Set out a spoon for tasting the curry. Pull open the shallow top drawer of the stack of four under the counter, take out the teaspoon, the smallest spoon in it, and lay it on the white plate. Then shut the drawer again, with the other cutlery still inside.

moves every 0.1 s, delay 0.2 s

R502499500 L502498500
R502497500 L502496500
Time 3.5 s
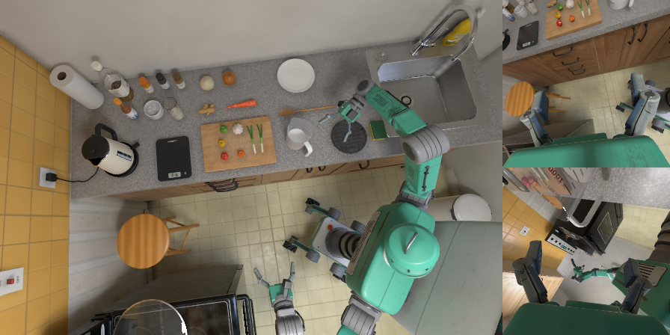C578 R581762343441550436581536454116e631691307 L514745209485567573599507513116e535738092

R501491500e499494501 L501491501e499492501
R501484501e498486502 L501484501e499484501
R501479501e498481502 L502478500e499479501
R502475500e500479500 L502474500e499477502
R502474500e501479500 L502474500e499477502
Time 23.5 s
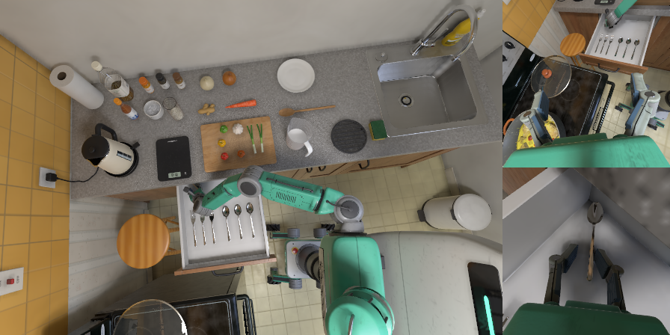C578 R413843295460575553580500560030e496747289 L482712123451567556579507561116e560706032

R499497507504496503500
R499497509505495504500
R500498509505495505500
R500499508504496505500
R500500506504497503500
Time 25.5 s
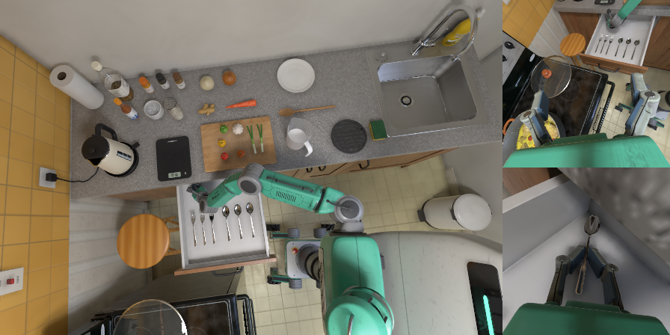C578 R414841297448565555573500568007e496745291 L482712123451567556579507561116e560706032

R528478469499502498500e501480502
R531476465498502497500e500479499
R532471467496503496500e501474499
R530464473494505495500e505471505
R523454485493507494500e510468513
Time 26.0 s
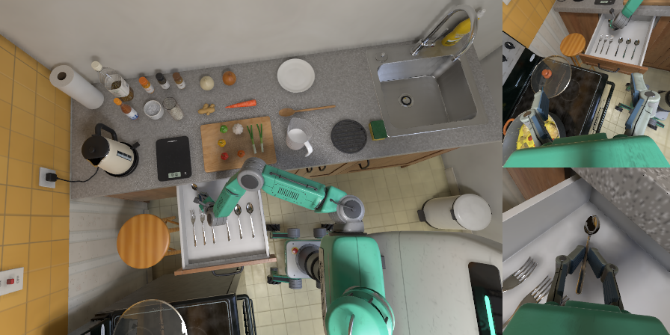C578 R428829281451568554574500567007e497732293 L482712123451567556579507561116e560706031

R518449495491508493500
R514446501490508493500
R513445504490508493500
R513445505490508492500
R513445506490508492500
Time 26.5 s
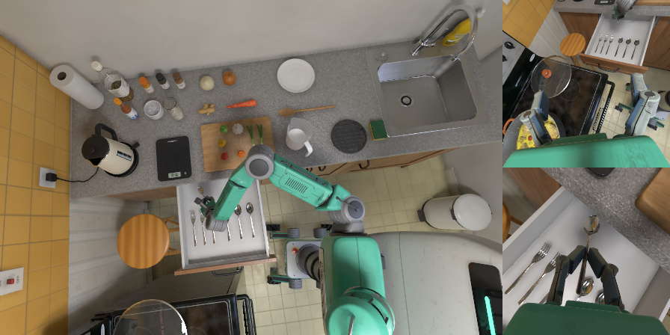C578 R438803276465581548582502557007e504714301 L482712123451566556579507561116e560706031

R515448513490507493500
R518453522491506494500e527488527
R521462533492504495500e530495532
R522471542494502496500e532500533
R522481548497500497500
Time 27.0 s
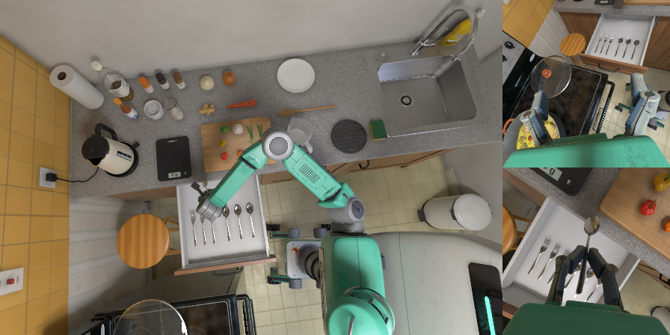C578 R445778281480591537588501547006e518702314 L482712122451566556579507561116e560706031

R522489551498498498500
R522492551498498498500
R522493551499498498500
R521492551499498499500
R521492551499498499500
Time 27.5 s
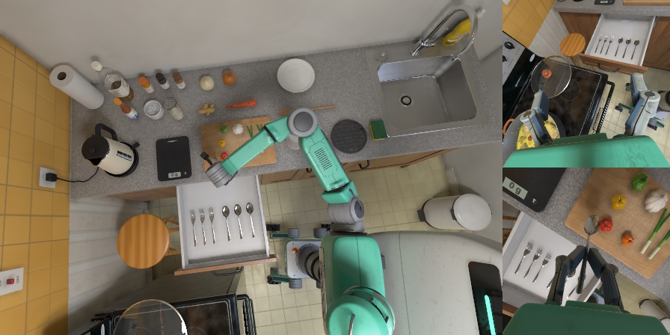C578 R458769309484594529588500548007e538705333 L482712123451566556579507561116e560706031

R522492551499497499500
R522492550500497499500
R522492549500498499500
R522492549500499499500
R523492549500499499500
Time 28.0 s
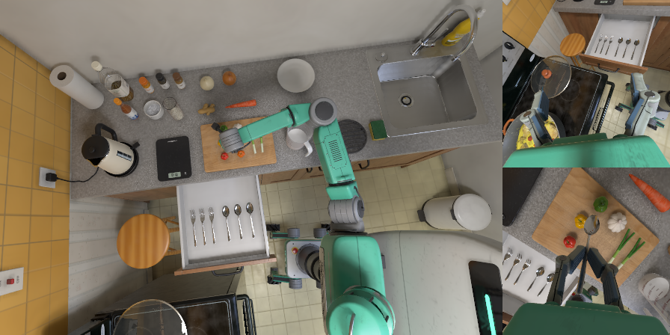C578 R470765337484595526585500553007e559716345 L482712123451567556579507561116e560706031

R524492549500499499500
R526491549
R527491548501500500500
R527491547
R528490546502501500500
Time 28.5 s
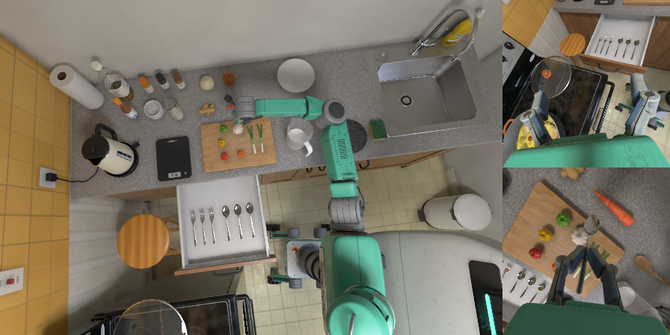C578 R483762365484596523584500554006e572731350 L482712123451567556579507561116e560706031

R530490545503502500500
R532490545503502501500e512511501
R533490544503503501500
R533489544504503501500
R533489543505503501500
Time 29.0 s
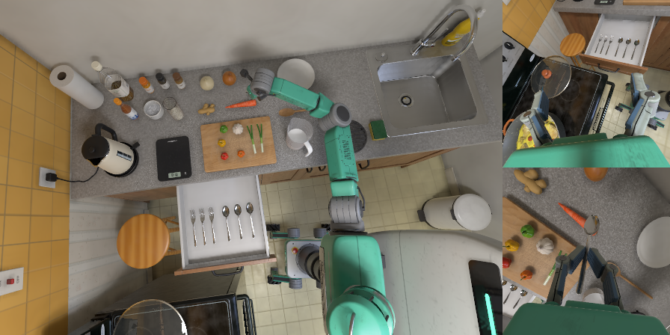C578 R499759390483595526585500553007e580742350 L482712123451567556579507561116e560706031

R535489542505504501500
R536489542505505502500
R536489542505505502500
R536489541505504502500e505495501
R536490541505504502500e505492501
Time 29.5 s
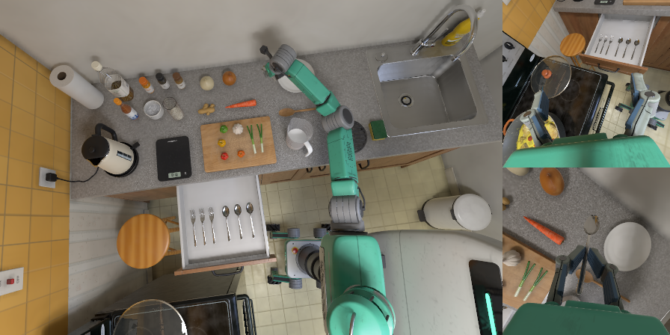C578 R518755414482593533588500547006e584746350 L482712123451567556579507561116e560706031

R536496539506504502500
R535504535507504503500
R532517526508502504500
R527527516509501504500
R521532508509500503500
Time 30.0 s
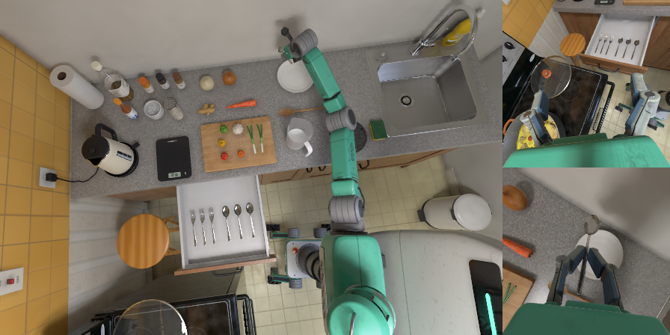C578 R537756435480589542591501542006e588747350 L482712123451567556579507561116e560706031

R516533501507499503500
R513533498506498504500e526528487
R513533497506498504500e528524486
R514533498506498503500e525522485
R513534498506498503500e526517485
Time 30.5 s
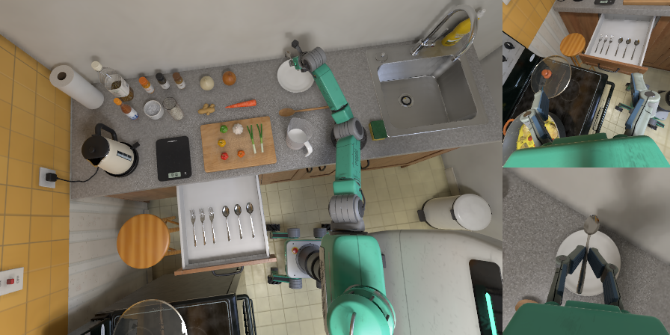C578 R547775438475581553590500543006e601764344 L482712123451567556579507561116e560706031

R512533497506498503500e529510486
R513532497506498503500e529505487
R512527498505499503500e523502489
R509520498504499503500e517499492
R505510498e509498496
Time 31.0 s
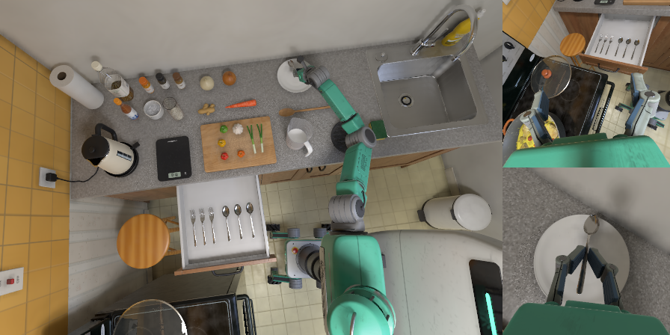C578 R553794437469573561589499546006e616772336 L482712123451567556579507561116e560706032

hold
hold
hold
hold
R501497499
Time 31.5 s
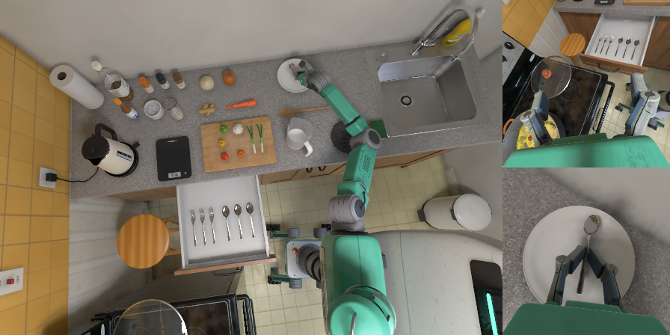C578 R555799437467571563589500546006e621771334 L482712123451567556579507561116e560706031

R501496499
hold
hold
hold
R501499499
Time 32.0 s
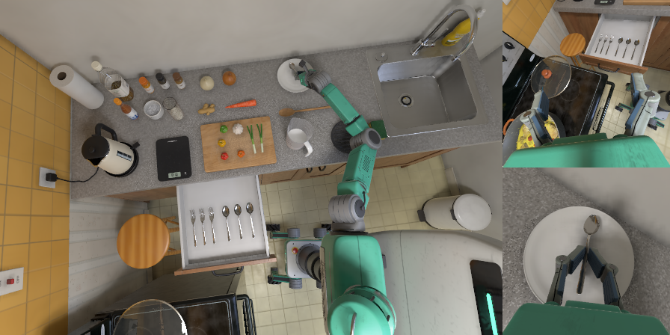C578 R555798437467571563589500546006e621771334 L482712123451567556579507561116e559706031

R502500499e502496501
R502502499e504493501
R502503499e503493502
R501503499e503493502
R501503499e502494502
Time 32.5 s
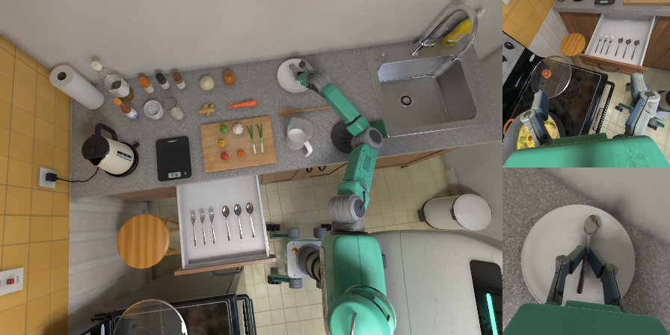C578 R555800437467571563589500546006e622770334 L482712123451567556579507561116e559706031

R501503499e502495501
R501503499e502494501
R501503499e501495501
R501504498
R501504498
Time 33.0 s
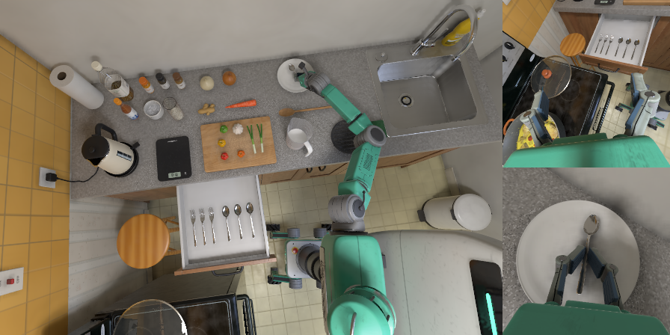C578 R555803437467571563589500546006e624766335 L482712123451567556579507561116e559706032

R501503499
R501504499
R501498499
hold
hold
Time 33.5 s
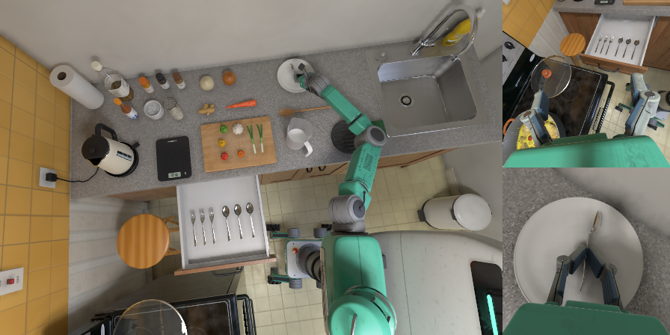C578 R555804436467570563588500547003e624766335 L482712123451567556579507561116e559706031

hold
hold
hold
R501498499500500500516
hold
